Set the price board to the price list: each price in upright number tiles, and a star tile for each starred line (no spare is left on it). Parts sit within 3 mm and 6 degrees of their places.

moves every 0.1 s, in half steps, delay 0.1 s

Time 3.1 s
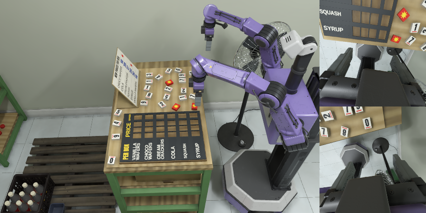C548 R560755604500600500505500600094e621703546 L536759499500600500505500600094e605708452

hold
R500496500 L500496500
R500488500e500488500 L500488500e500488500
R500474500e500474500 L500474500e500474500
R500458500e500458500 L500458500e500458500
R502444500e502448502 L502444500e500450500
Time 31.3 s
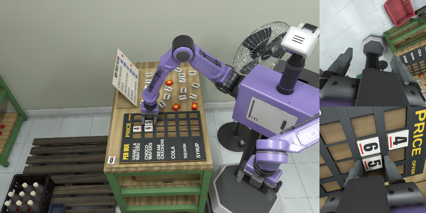C548 R470805497487599494401487500054e517677493 L568717356500600500423500563094e644661392

R495444558494568491500e521480473
R488458582494594489500
R481476598493608487489
R475492603493616487500
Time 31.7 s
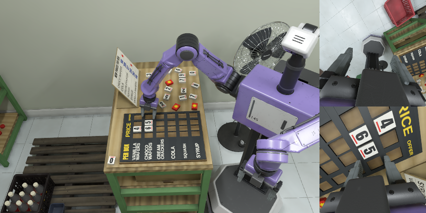C548 R470797505489599495405491530054e520673490 L568717356500600500423500563094e644661392

R474500607495618487500
R474504607498618488500
R476510607498618490500e452558505
R477518600500610492500
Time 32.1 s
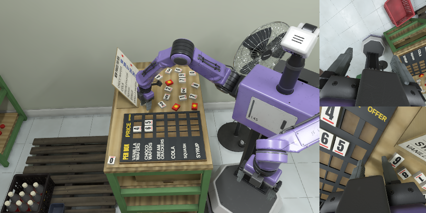C548 R466796522495600497443499582043e515679489 L568717356500600500423500563094e644661392

R479526590500600492500
R485534566501578494500
R490538543501556496500
R496530519502532498500
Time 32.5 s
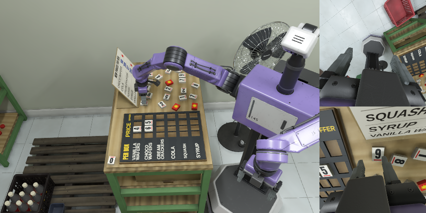C548 R462800536499600499496501600043e507689492 L568717356500600500423500563094e644661392

R499516506
hold
hold
hold
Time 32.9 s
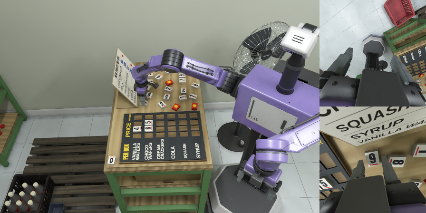C548 R462804539500600500510500599043e505693493 L568717356500600500423500563094e644661392

hold
R500514500
R500528500
R502536500
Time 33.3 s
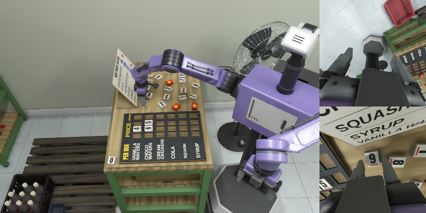C548 R462805539500600500510500599043e505693493 L568717356500600500423500563094e644661392

R500532500
R500522500
hold
hold
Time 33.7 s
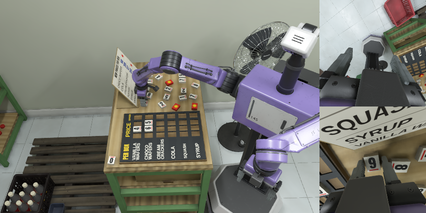C548 R462810539500600500510500599043e503696495 L568717356500600500423500563094e644661392

R502500500500500500460
R502500500500500500460
R500500500500500500462
R500500500
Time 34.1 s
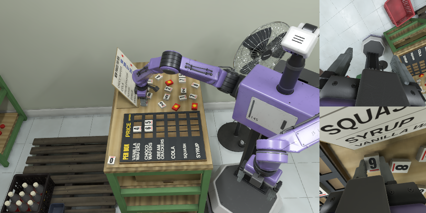C548 R462810539500600500510500599033e503696495 L568717356500600500423500563094e644661392

R500496500
R502476500
R507454495
R529438470500498500500e528448458
R556436444500496500500e543434439
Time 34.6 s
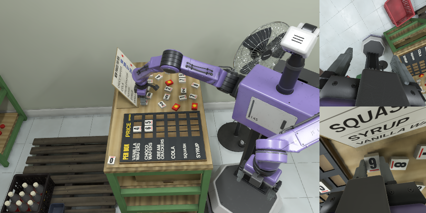C548 R462806538500600500510500599033e504694494 L568717356500600500423500563094e644661392

R580448419500494500500
R596464406500492500500
R602478398500490498500
R604488396500490498500
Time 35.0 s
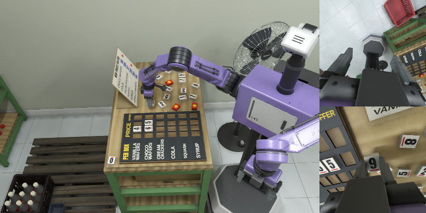C548 R474798526499600500507500600033e512683484 L568717356500600500423500563094e644661392

R606494396500492498500e570448439
R605498394500492498500e570454443
R602504398500492498500e566462450
R594512406500492498500
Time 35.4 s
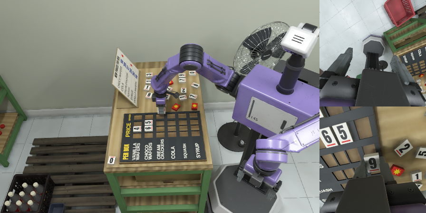C548 R491797509499600500502500600033e523674475 L568717356500600500423500563094e644661392

R572524431
R546534456500496500500
R522528479
R509518492
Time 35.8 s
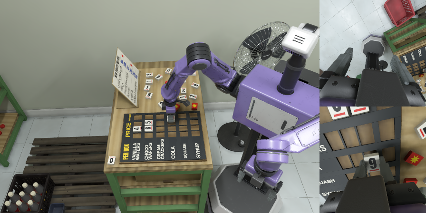C548 R502800498500600501499499600033e530670471 L569717356500600500423500563094e644661392

hold
hold
hold
hold
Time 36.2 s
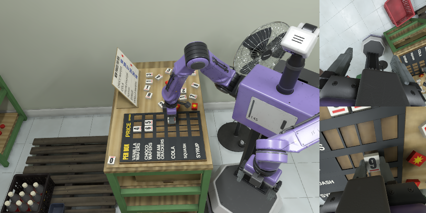C548 R502802498499600500499500600033e528671473 L568717356500600500423500563094e644661392

R500510500
R500520500
R500524498
R498522498
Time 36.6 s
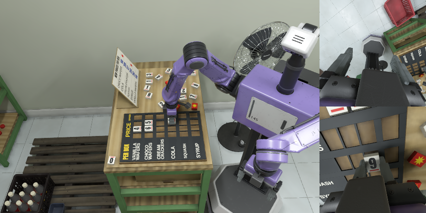C548 R503803497500600500499500600033e527671473 L568717356500600500423500563094e644661392

R500516500
R500512500
hold
hold
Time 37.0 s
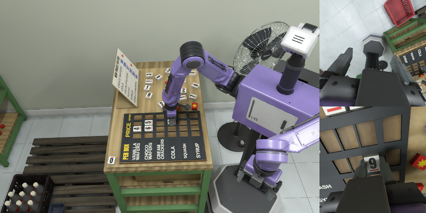C548 R502806497499600500499500600033e524673476 L568717356500600500423500563094e644661392

hold
hold
R500502500500500500510
R500502500500500500509
hold
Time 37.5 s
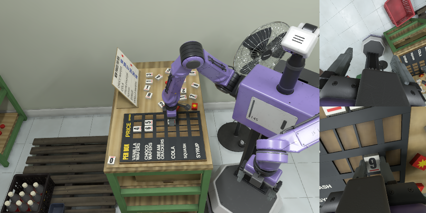C548 R502806497500600500499500600043e524673476 L568717356500600500423500563094e644661392

hold
R502490500
R502476500
R500456500
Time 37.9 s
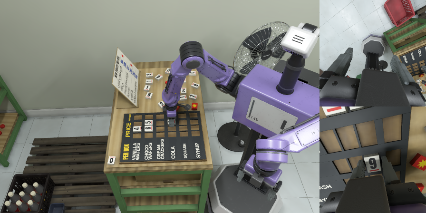C548 R502806497500600500499500600043e524673476 L568717356500600500423500563094e644661392

R500438500e559476450
R500430500
R502434500
R500450500
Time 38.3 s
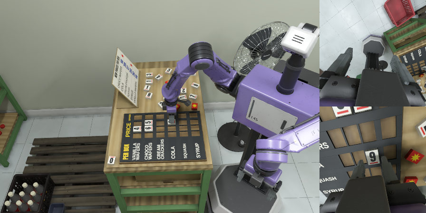C548 R502796497499600500499500600042e532669470 L568717356500600500423500563094e644661392

R500472500
hold
hold
hold
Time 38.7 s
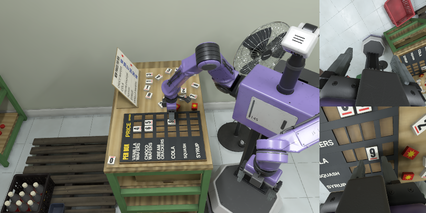C548 R502792497499600500499500600042e538667466 L568717356500600500423500563094e644661392

hold
B500500499
B499500492
B498500479
R501500504 L498500502 B497500464
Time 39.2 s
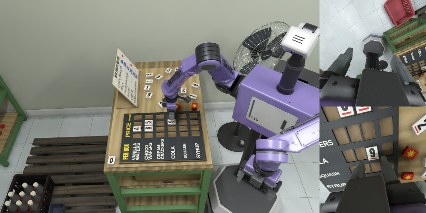C548 R503791498499600500499500600042e538667467 L568717356500600500423500564094e644661392

B496500452
L497498505 B496500441
R501500504 B495500433
L498500502 B495500428
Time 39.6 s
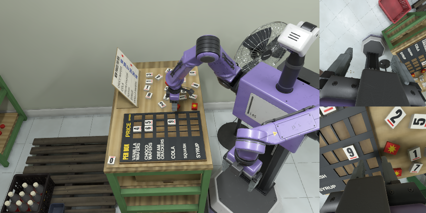C548 R509792516500600500513500599042e540667480 L554717367500600500432500574094e634661391

B495500426
B496500428
B496500432
B496500440
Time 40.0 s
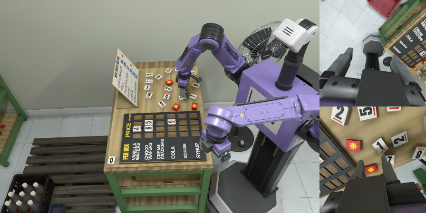C548 R524792543500600500534500594042e546667501 L535717388500600500450500586094e619661394

L502500498 B497500451
B498500464
B500500479
R497498496 L501500494
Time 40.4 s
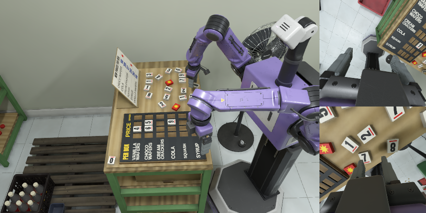C548 R537792559500600500547500588042e553667514 L526717404500600500463500593094e609661397

L501500494
R497500496
hold
hold
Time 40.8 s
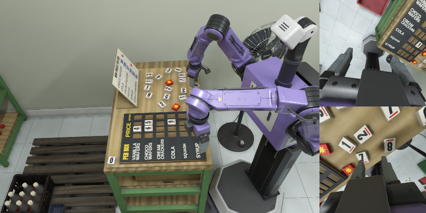C548 R537791559500600500548500588042e553667515 L525717404500600500464500593094e608661397

hold
hold
hold
hold
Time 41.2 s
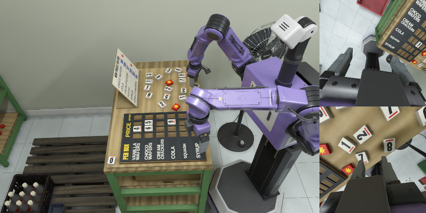C548 R537792560500600500548500587042e553667515 L525717404500600500464500593094e608661397

hold
hold
R478502504500498500511
R454506507500496500500
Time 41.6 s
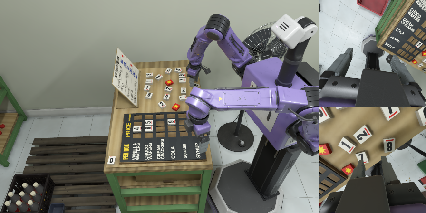C548 R537792560500600500548500587042e553667515 L525717404500600500464500593094e608661397

R419510512500494500500
R395512517500492500500
R376512521500490500500e445548501
R365510520500488500500e442554503
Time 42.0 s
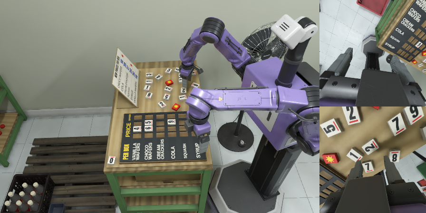C548 R525793562500600500545500589053e548671515 L525717404500600500464500593094e608661397

R361508521500488500500e442558507
R360508522500488500500e446558515
R360508522500488502500e447562523
R360510522500486502500e449566529
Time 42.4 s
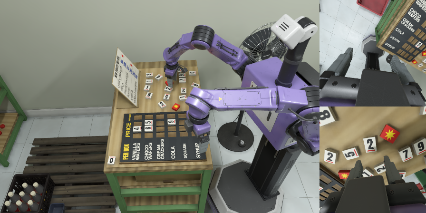C548 R502795565501600500539499592053e539680516 L525717404500600500464500593094e608661397

R360510522500486502500e450572534
R362512523500488502500e453578540
R368518522500488502500e456584543
R380526520500490502500e460588547
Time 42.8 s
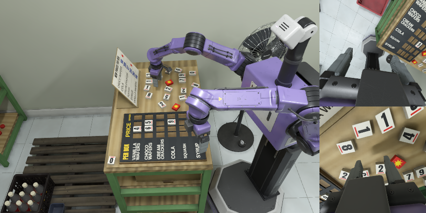C548 R480796568501600500533500595053e531691521 L525717404500600500464500593094e609661397

R411534514498492502500e467580541
R443538511
R473530505
R488516502500498502500
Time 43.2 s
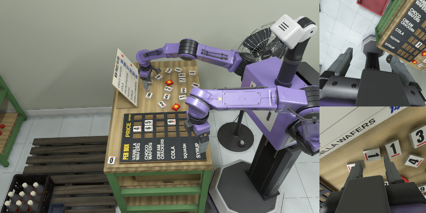C548 R466802571501600500529500596053e525704527 L524717404500600500464500593094e608661397

hold
hold
hold
hold
R500518500
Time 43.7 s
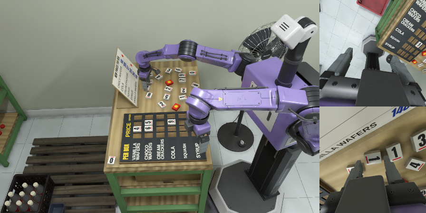C548 R465803571500600500528500596053e524707528 L525717404500600500464500593094e608661397

R500532502
R502540502
R500534502
R500522500
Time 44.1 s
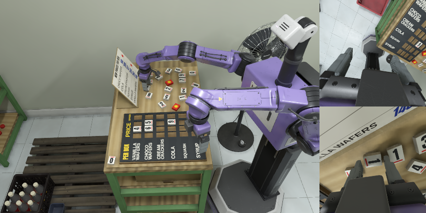C548 R465807571500600500528500596053e524709529 L525717404500600500464500593094e608661397

hold
hold
R502500500500500500460
R502500500500500500460
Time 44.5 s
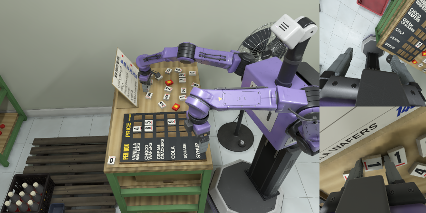C548 R465810571500600500528500596053e523711529 L525717404500600500464500593094e608661397

R500500500500500500460
R500500500500500500490
R500496500500500500490
R500478498500498500490
R500456488500492500500
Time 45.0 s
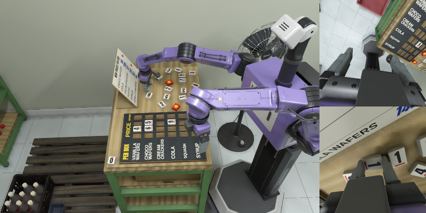C548 R465810571500600500528500596043e523711529 L525717404500600500464500593094e608661397

R495442452500474500500
R490440410500452500500
R484452369502430500500e515452424
R483464344502416500500e516462415
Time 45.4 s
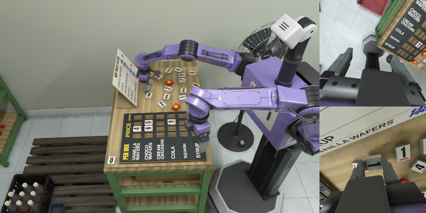C548 R464801563500600500512500599043e525704526 L525717404500600500464500593094e608661397

R481478332500406498500e520474415
R483486330500402498500
R483490330500400498500
R483492330500398500500
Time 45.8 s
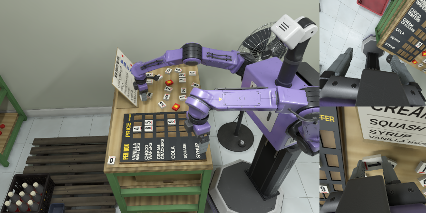C548 R461797536500600501461500592043e528699512 L525717404500600500464500593094e608661397

R480494329498398500500
R480496327498398500500
R480500327498400500500e508528445
R481502331500404500500
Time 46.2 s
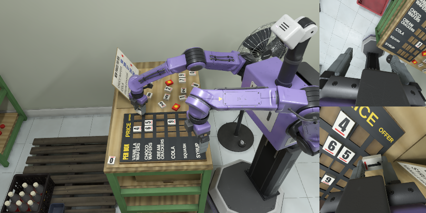C548 R458796508500600500417500556043e530699502 L525717404500600500464500593094e608661397

R483508340500412500500
R486514358500424500500
R489524394498444500500
R493530432498464500500
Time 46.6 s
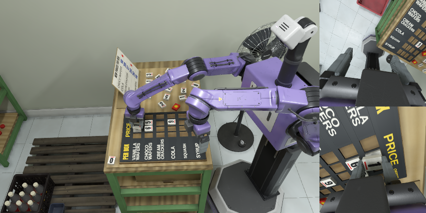C548 R455798483500600501401500511043e531707495 L525717404500600500464500593094e608661397

R495526466498480500500
hold
hold
hold
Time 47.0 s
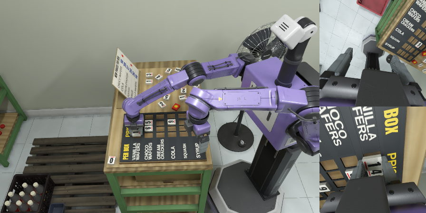C548 R454802477500600500400500498043e530713493 L525717404500600500464500593094e608661397

hold
R502510502
R502520502
R502526502
R500522500
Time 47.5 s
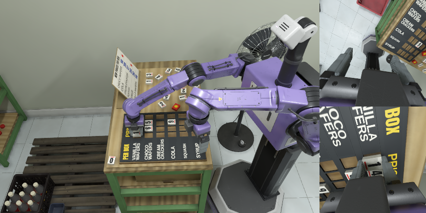C548 R455804477500600500400500498043e529714493 L525717404500600500464500593094e608661397

R500516500
R500512500
hold
hold
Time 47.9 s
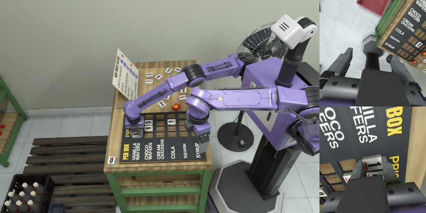C548 R455806477500600500400500498043e529716493 L525717404500600500464500593094e608661397

R500502500
hold
hold
R500502500500500500511
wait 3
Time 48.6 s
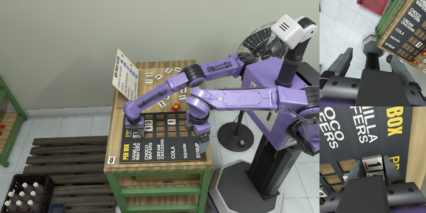C548 R455807477500600500400500498054e529716493 L525717404500600500464500593094e608661397

R500488502500504500500
R501466504500508500500
R505450527500522500500
R513444565500546500500
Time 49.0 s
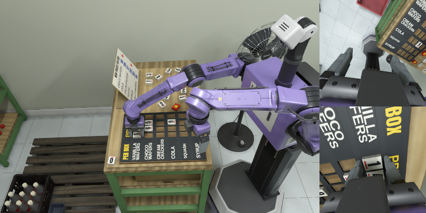C548 R455805477500600500400500500054e529715493 L525717404500600500464500593094e608661397

R521452608500572500500e517420515
R528466639500594500500e515426524
R531480657500606500500e512440528
R532490663500614500500e503456534
